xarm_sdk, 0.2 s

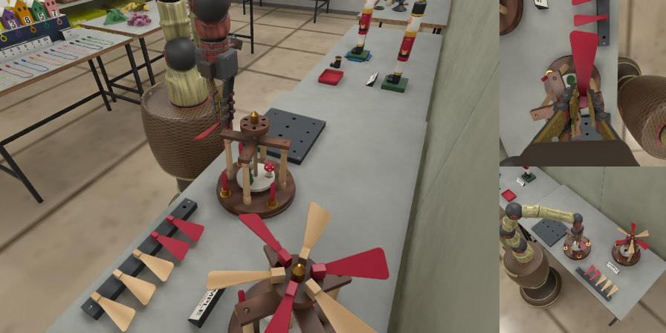R 410 -291 310, -1 2 -100, -100 5 1, 15. Base. Camera 814 -846 726, -38 65 -66, 87 48 -3
arm.set_servo_cartesian([409.9, -290.6, 310.0, 179.6, 1.4, -92.9])
arm.set_gripper_position(95)
base.move(0.0, 0.0, 0.0)

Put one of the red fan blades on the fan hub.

arm.set_servo_cartesian([426.0, -269.0, 323.0, 179.8, 1.4, -106.4])
arm.set_gripper_position(0)
base.move(0.1, 0.0, 0.0)
